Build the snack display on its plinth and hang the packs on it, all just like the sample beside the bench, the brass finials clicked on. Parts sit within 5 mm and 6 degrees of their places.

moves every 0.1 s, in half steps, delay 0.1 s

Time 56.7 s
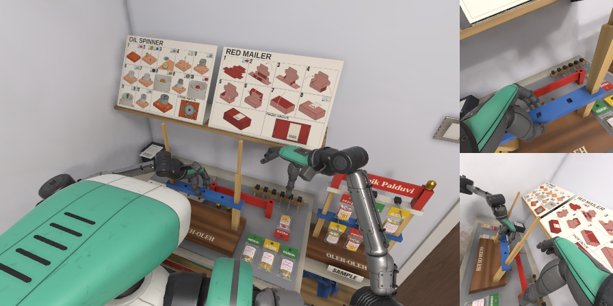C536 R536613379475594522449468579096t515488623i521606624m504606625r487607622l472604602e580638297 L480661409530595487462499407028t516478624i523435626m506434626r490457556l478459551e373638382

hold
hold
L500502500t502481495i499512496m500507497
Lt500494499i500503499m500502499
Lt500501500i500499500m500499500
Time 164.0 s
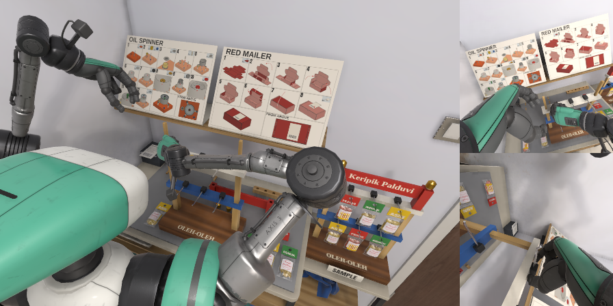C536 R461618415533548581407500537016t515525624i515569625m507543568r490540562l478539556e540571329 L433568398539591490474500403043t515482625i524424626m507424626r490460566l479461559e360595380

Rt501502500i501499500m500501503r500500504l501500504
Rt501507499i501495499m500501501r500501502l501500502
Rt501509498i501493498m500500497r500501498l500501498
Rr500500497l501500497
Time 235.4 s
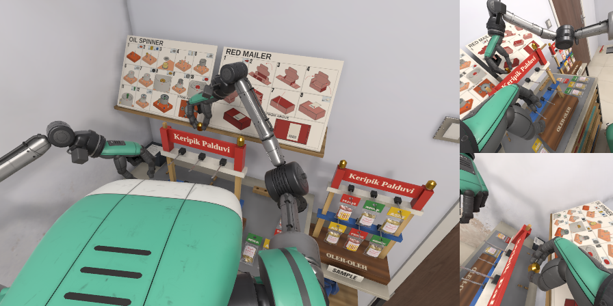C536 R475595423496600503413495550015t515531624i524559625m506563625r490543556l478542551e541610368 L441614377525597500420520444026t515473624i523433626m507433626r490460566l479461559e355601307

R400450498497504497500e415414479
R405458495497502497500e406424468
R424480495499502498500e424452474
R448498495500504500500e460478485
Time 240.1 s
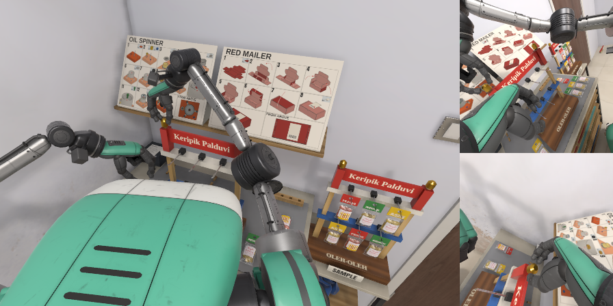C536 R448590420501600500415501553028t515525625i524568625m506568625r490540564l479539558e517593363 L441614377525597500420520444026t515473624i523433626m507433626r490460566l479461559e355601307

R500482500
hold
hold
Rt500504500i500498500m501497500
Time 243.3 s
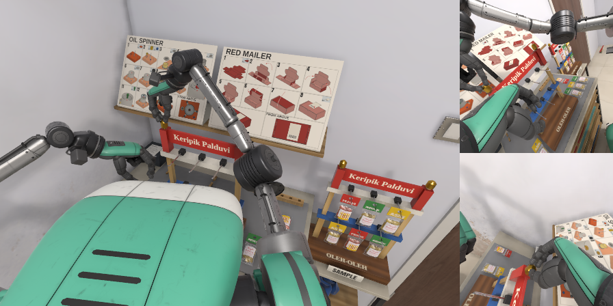C536 R448590420498600502415497553008t515535624i523557626m506559624r490540566l479539559e519594364 L441614376525597500420520444026t515473624i523433626m507433626r490460566l479461559e355601307

Rr500500498l500500498
Rr500500497
Rm500497501l501500498
hold
R498534510
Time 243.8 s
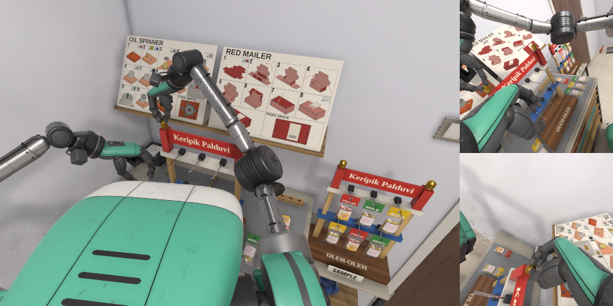C536 R448590420497600502415497553006t515537623i524555625m506560623r490540563l479539557e519595365 L441614376525597500420520444026t515473624i523433626m507433626r490460566l479461559e355601307

R501526510
R502518509i499498500
R501514507t500502500i499501500m500499501r500500501l500500501
R500514506t500495500i500507500m500504501r500500502l500500502
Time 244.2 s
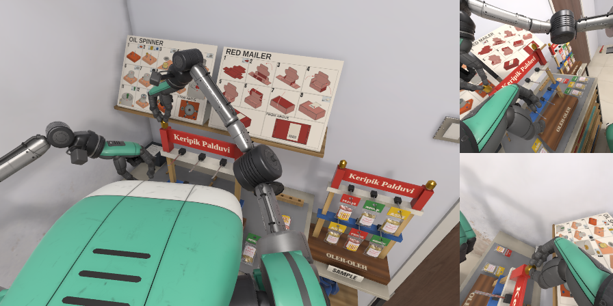C536 R449590420498600501415498553006t515537623i524555625m506560624r490540563l479539557e519594364 L441614376525597500420520444026t515473624i523433626m507433626r490460566l479461559e355601307

Rt500491501i501511501m500507502
Rt500490501i501511501r500500502l500500502
R500508503t500492501m500505501
R500504500t500496500m500502500
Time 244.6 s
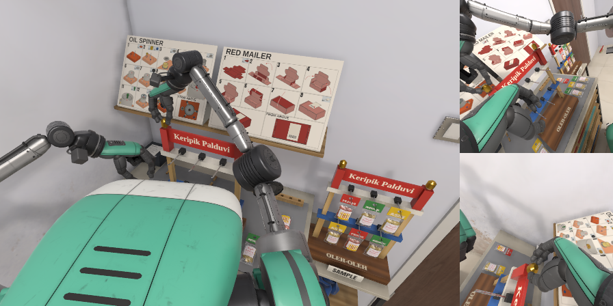C536 R449592421499600500415499553023t515528624i524566626m506566626r490540565l479539559e519595364 L441614377525597500420520444026t515473624i523433626m507433626r490460566l479461559e355601307

R500504497t500499500m500500499
R500504497t500501500
Rm500499500
hold
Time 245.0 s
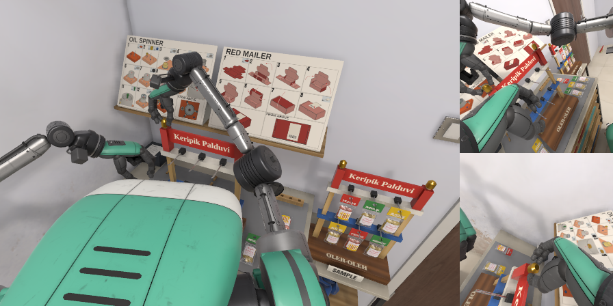C536 R449593421499600500415499553026t515526624i524567626m506567625r490540566l479539559e519596365 L441614376525597500420520444026t515473624i523433626m507433626r490460566l479461559e355601307

Rt500503500i500496500m500498500
R500502500t500505500i500494500m500495500
Rt500505500i499494500m500495500
Rt500505500i499494500m500495500
Rt500500499i500494500m500500499
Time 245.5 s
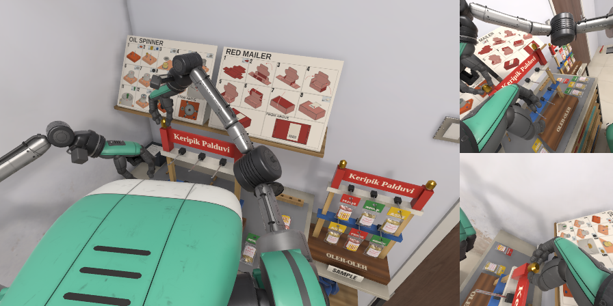C536 R449593421499600500415499553018t515529625i524562626m506564626r490540566l479539559e519596365 L441614376525597500420520444026t515473624i523433626m507433626r490460566l479461559e355601307

Rt500502499i500497499m500499499
Rt500508498m500496499
Rt501513497i499497498m500494498r500500497l500500497
Rt501512497l501500497
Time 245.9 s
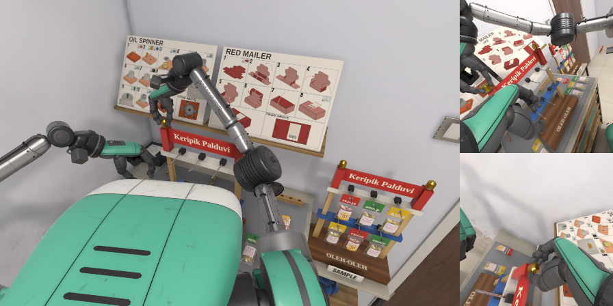C536 R449593421499600500415499553017t515529624i524559626m506563625r490540566l479539559e519596365 L441614377525597500420520444026t515473624i523433626m507433626r490460566l479461559e355601307

Ri499496499r500500497
Rt501510498r500500497l501501498
Rl500500498
hold
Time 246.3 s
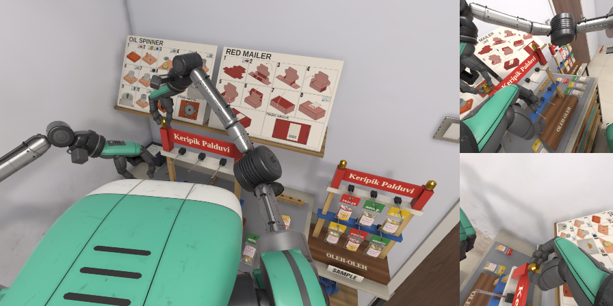C536 R449593421499600500415499553015t515531624i524560626m506563625r490540562l479539556e519596365 L441614376525597500420520444026t515473624i523433626m507433626r490460566l479461559e355601307

Rr500500497l500500498
hold
hold
R500496500i499495498r499501498l500501498
R500492500
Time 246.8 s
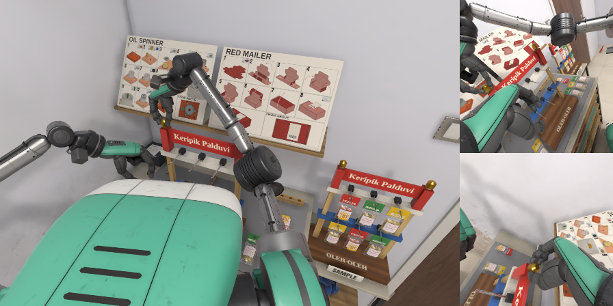C536 R449593421499600500415499553015t515531625i524560626m506563625r491540559l479540553e519596365 L441614376525597500420520444026t515473624i523433626m507433626r490460566l479461559e355601307

R500488500
R500488497t501511497m500494498r500501499l500501499
Rt501513496m500493498
R502494499t501514495i499494498m500493497r500502499
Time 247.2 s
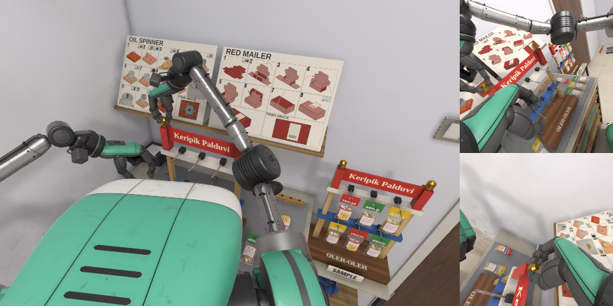C536 R449592421499600500415499553015t515531625i524559625m506563625r490541557l478541552e518595364 L441614377525597500420520444026t515473624i523433626m507433626r490460566l479461559e355601307

Rt501514496
R500494500
hold
hold
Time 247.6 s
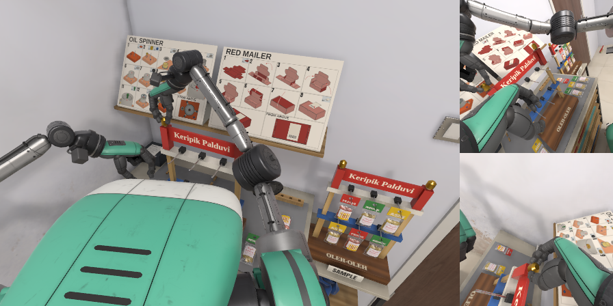C536 R449591421499600500415499553015t515531625i524559625m507563625r490543556l478542551e518594364 L441614377525597500420520444026t515473624i523433626m507433626r490460566l479461559e355601307

R500500497
R500504497
R500504497
R499506498t501510497i499496499m500494498
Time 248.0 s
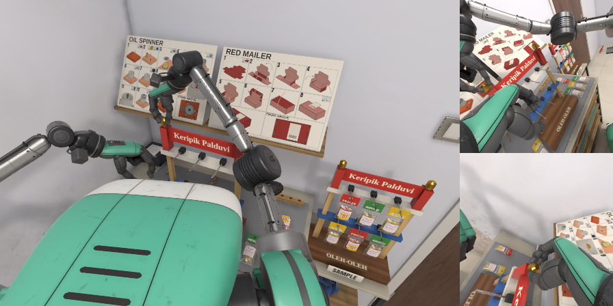C536 R449592421499600500415499553015t515531625i524559625m507563625r490543556l478542551e519595365 L441614377525597500420520444026t515473624i523433626m507433626r490460566l479461559e355601307

R500504500t500504499i500499499m500498499
Rt500499500i500501500m500501500
Rt500499500i500501500m500501500
Rt500498500i500502500m500502500
Rt500498500i500503500m500502500
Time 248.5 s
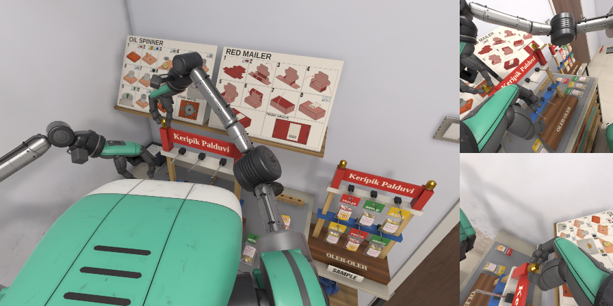C536 R449593421499600500415499553019t515529625i524561625m507564626r490543556l478542551e519596365 L441614377525597500420520444026t515473624i523433626m507433626r490460566l479461559e355601307

Rt500495500i500507500m500505500r500499501l500499501
Rt500496500m500503500r500497503l500498504
Rt500498499r500498506l500499503
Rr500500505l501499505
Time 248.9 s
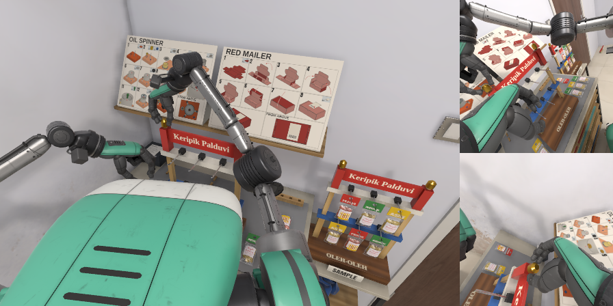C536 R449593421499600500415499553028t515525625i524567625m507569626r490541558l478540554e519596365 L441614377525597500420520444026t515473624i523433626m507433626r490460566l479461559e355601307

Rr500500503l501499504
Rr500500502l501499504
Rr500500502l500500502
Rr500500502l500500502
Rr500500502
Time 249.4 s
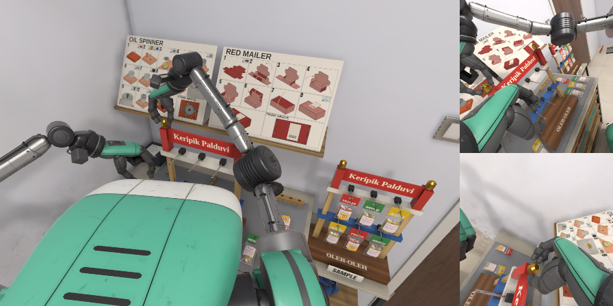C536 R449593421499600500415499553028t515525624i524568625m507569626r490541564l479539559e519596365 L441614377525597500420520444026t515473624i523433626m507433626r490460566l479461559e355601307

Rr500500502
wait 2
Lt500504501i500494501m499504497
Lt500516502i498482502m499516486
Lt500529501i494470500m499521469
Lt500533498i493469497m500518459
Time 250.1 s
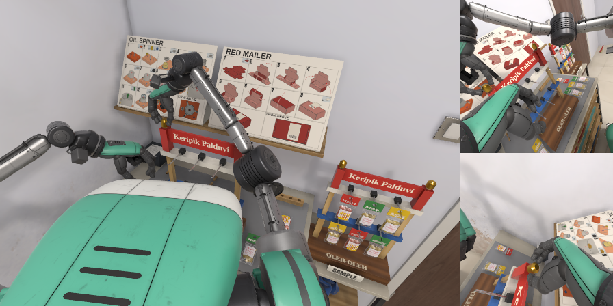C536 R449593421499600500415499553028t515525624i524568625m507569626r490541566l478539560e519596365 L441614377525597500420520444031t515478625i523426627m506439621r490460566l479461559e355601307

Lt501524497i494479496m501508466
Li497491497m501503484
Lm500501494
Lm500500496
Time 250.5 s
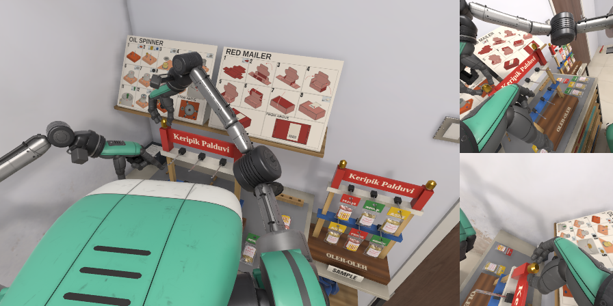C536 R449593421499600500415499553028t515525624i524568625m507569626r490541566l478539560e519596365 L441614377525597500420520444070t515511623i516395624m506457578r490460566l479461559e355601307

Lt500501500
R502496499t500497500i500504500m500503499 L499498496t500493501i500509502
R502480499 L493494483t500489501i500515502
R502460499t500498501 L487488464t500486501i500517496
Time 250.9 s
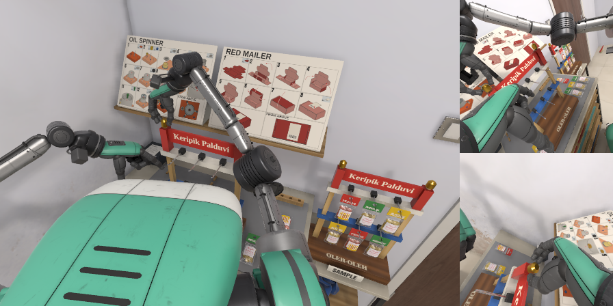C536 R449592421499600500415499553029t515525624i524568625m507569626r490541566l478539560e519596365 L441614376525597500420520444070t515512623i515396624m506457574r490460566l479461559e355601307

R499446496e479446470 L477482443t500489501i500512493
R504444489504500502500e493450477 L472480432i500504495
R520460474508498506500e541492507 L478484445t499498497i499501497
R537480463509494508500 L488490468t500499497
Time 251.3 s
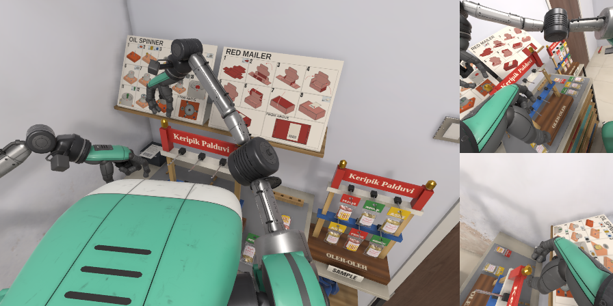C536 R449582420498600501415498553034t515522625i524572625m507571625r490541566l478539560e516586360 L436611366525597500420521444046t516496625i516415619m506457574r490460566l479461559e351604298

R549494462512494508500 L495494483t500497494
R570502471513500502500 L501496492t500496498i500502500
R585508476511510498500 Lt500491501i501508499m500500498r500500498l500500499
R578512461504520499500 Lt499499498i500499500m500499500r500500499l500500501
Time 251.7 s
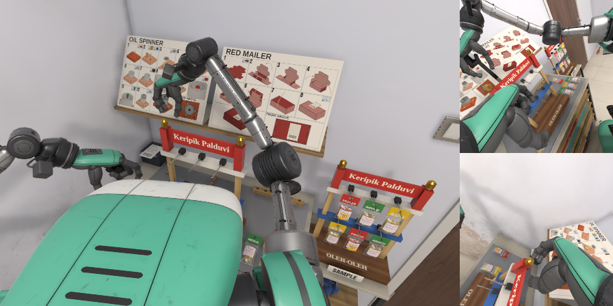C536 R459580413494599510414490550034t515523625i524572625m507571625r490541566l478539560e533593365 L435609361525597500420520444042t516493620i515415618m506457574r490460566l479461559e350605294

R562516446497526500500 Lt500497498i500501500l500501500
R542514448496524501500 L499500498t501493497i501505499m500500498r500500498l500500499
R524510460497518503500 Lt500502497i500498500m500500501r500500501l500500501
R511506479 Ll500500501
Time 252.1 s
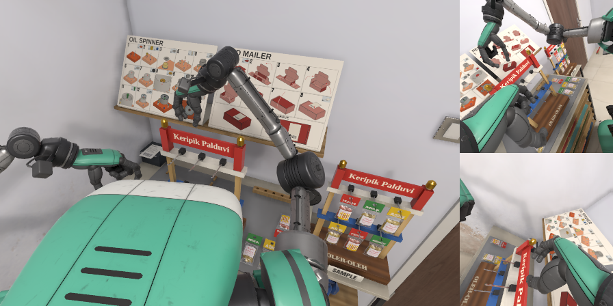C536 R473583404496599512423489563034t515523625i524572625m507571625r490541566l478539560e548599365 L435609360525597500420520444035t515487619i515419618m506456573r490460565l479461559e350605294

Lt499506498m500500502
R500500500
Li500499500
hold
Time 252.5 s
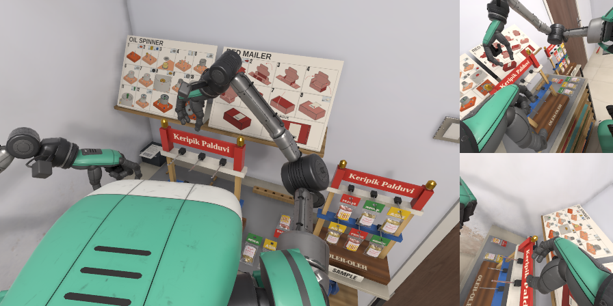C536 R474583401495599512426489566034t515523625i524572625m507571625r490541566l478539560e550600365 L434609360525597500420520444040t515491617i515415618m506456574r490460566l478461560e350605294

L498500504498498501500
L495504515497494503500
L488512532495486507500
L483518547492480509500
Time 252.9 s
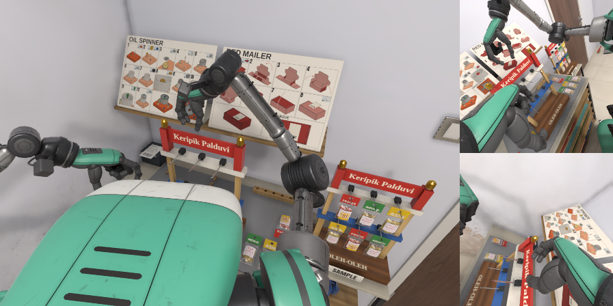C536 R474583401495599512426489566034t515523625i524572625m507571625r490541566l478539560e550600365 L434610362524597499421519442041t515491617i515415618m506456574r490460566l478461560e351605295

L476524564491472511500e509500537
L472530578489464512500e511504546
L468538591488456511500e514508552
L463546601488450511500e519514561
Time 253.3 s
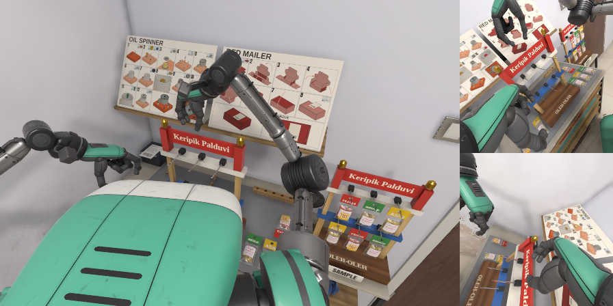C536 R474583401495599512426489566034t515523625i524572625m507571625r490541566l478539560e550600365 L429615375517598496433508426041t515491617i515415618m506456574r490460566l478461560e352604302

L460556609489444512500e521524567
Re500500500 L456564613489438512500e529534570
L454574615489432509500e533544572
L454586612492428507500e537552566
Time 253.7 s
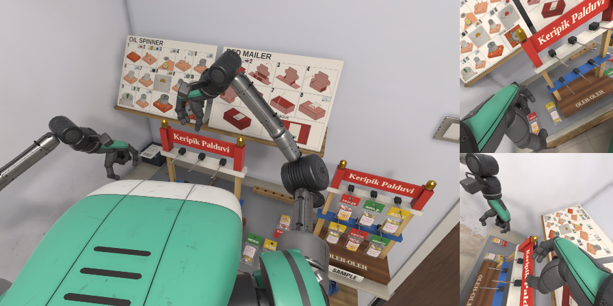C536 R474583401495599512426489566034t515523625i524572625m507571625r490541566l478539560e550600365 L420627398512599491467496406041t515491617i515415618m506456574r490460566l478461560e357609317

L454596602495424507500e541558562
L453604589497422508500e545568554
L454614575498424507500e548578546
L456620559500426506500e549578537
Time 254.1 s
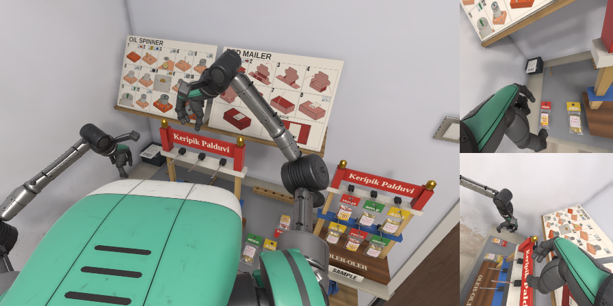C536 R474583401495599512426489566034t515523625i524572625m507571625r490541566l478539560e550600365 L410647420512599491522489403041t515491617i515415618m506456574r490460566l478461560e366621330

L457622543501428507500e549576529
L461622526501432510500e550576520
L467614511502440511500e547570512
L472602498503448513500e544564504
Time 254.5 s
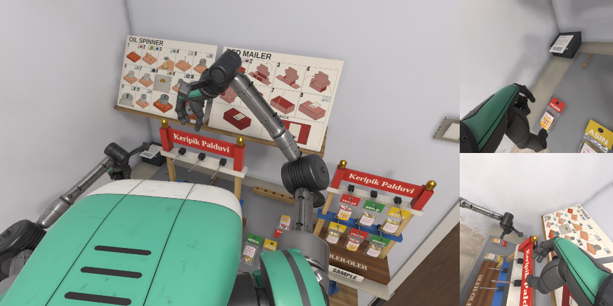C536 R474583401495599512426489566034t515523625i524572625m507571625r490541566l478539560e550600365 L401673430511599496568490428041t515491617i515415618m506456574r490460566l478461560e377638337

L475588490503456513500e538554501
L480574486502464511500e531544499
L488556486502472509500e524532497
L494536490500482506500e517520498
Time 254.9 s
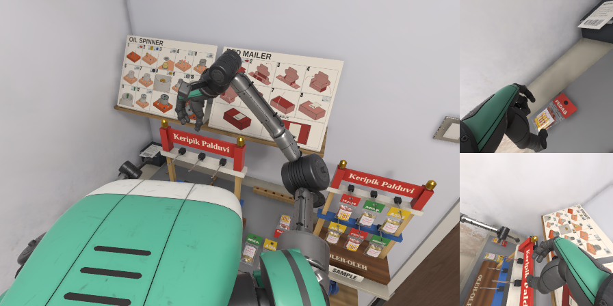C536 R474583401495599512426489566034t515523625i524572625m507571625r490541566l478539560e550600365 L395693429503600500589497454041t515491617i515415618m506456574r490460566l478461560e385650337

L496516493500492503500e510510499
L499504498e502504499
hold
hold
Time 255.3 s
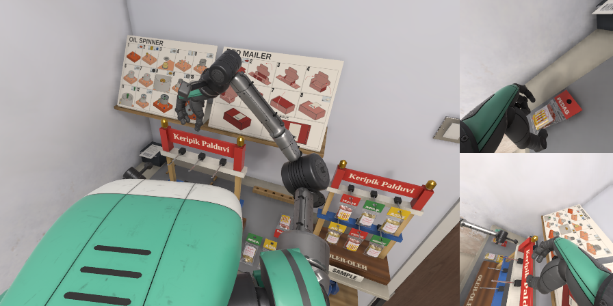C536 R474583401495599512426489566034t515523625i524572625m507571625r490541566l478539560e550600365 L394698427501600500593499462041t515491617i515415618m506456574r490460566l478461560e387652337

L500498500
L499508498
L499526498498500501500
L499538498
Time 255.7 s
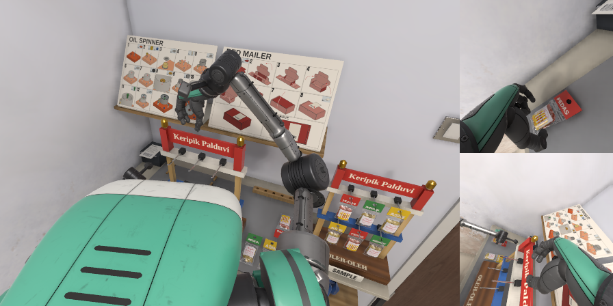C536 R474583401495599512426489566034t515523625i524572625m507571625r490541566l478539560e550600365 L394699427501600500592499462041t515491617i515415618m506456574r490460566l478461560e387653337

L499538498498502501500
L500530500t500496493i500505492
L502518499t500495492
L502512499t501496493i501504493
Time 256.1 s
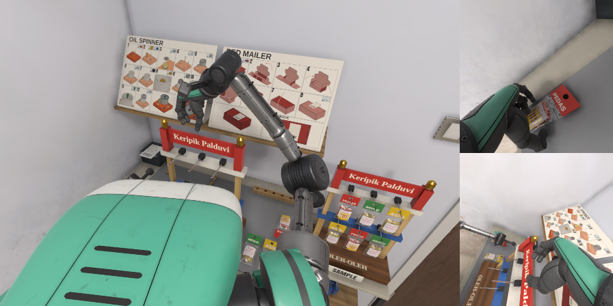C536 R474583401495599512426489566034t515523625i524572625m507571625r490541566l478539560e550600365 L393707427500600499592500461039t515490615i515417616m506456574r490460566l478461560e389655336

L500510500t501496495i501504495
L500508500t501496497i501504497
Lt500498500i500501501
Lt500497501i500503502m500500498r500500498l501500498
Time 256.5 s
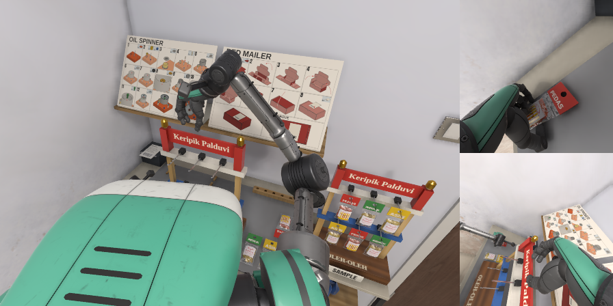C536 R474583401495599512426489566034t515523625i524572625m507571625r490541566l478539560e550600365 L394708427500600499592500461031t516484607i516421608m506456574r490460566l478461560e390655336

Li500504501m500500497r500500497l501500497
Lm500500497
Lt500497500m500500497r500500497l500500497
hold
L499498498m500500497r500499498l500499498
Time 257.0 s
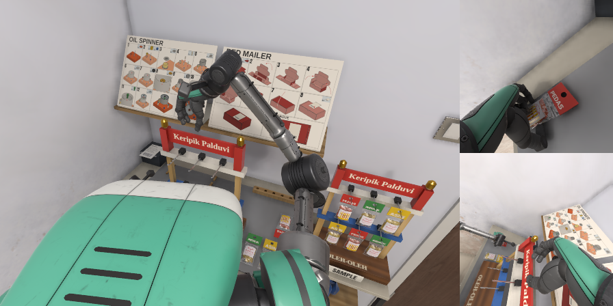C536 R474583401495599512426489566034t515523625i524572625m507571625r490541566l478539560e550600365 L394708427500600499592500461031t516484608i516422609m506456571r490460563l479461557e390655336

L499476498
L510458494505500496500
L533452479516502488500t500496499i500504499m500500498r500499498l500499499
L548462464524502482500
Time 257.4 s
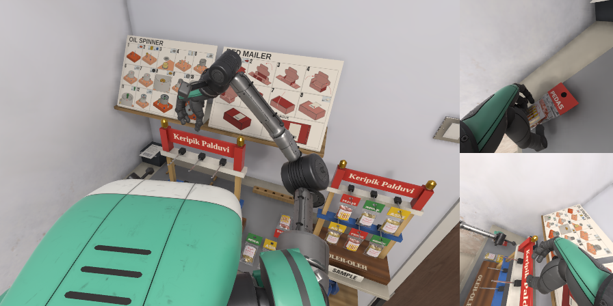C536 R474583401495599512426489566034t515523625i524572625m507571625r490541566l478539560e550600365 L394704427501600501592500461030t515484608i516422610m506456568r490459561l479460555e388655336

L550474454530500479500t500494499i501506499m500500497r500499497l500499498e457524445
L544488453531496478500e460524442
L536496456531494481500m500500497r500499498l500499498
L528498462532492482500
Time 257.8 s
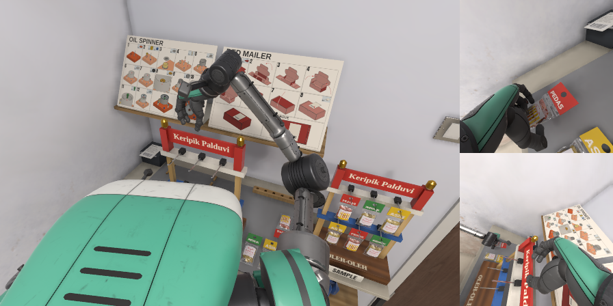C536 R474583401495599512426489566034t515523625i524572625m507571625r490541566l478539560e550600365 L405698419515597521592495461030t515484608i516422610m506456565r490458558l478459553e379660324

L521498466532490482500i501506498m500499498r499499498l500500498
L516496467532490485500
L515494468533490487500
L513492470533490487500
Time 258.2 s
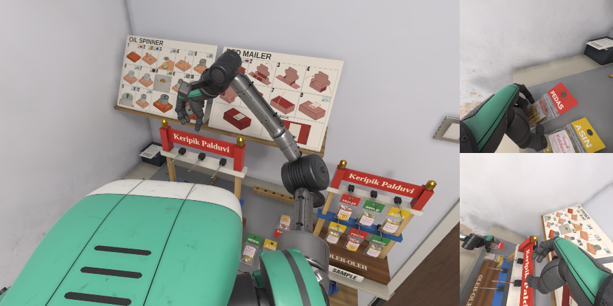C536 R474583401495599512426489566034t515523625i524572625m507571625r490541566l478539560e550600365 L410697412523586545594492466031t515484608i516422610m506455563r490457556l478458551e374665312

L513488473533490487500
L514484474533490487500
L519478476533490487500e494506466
L520472477533490489500
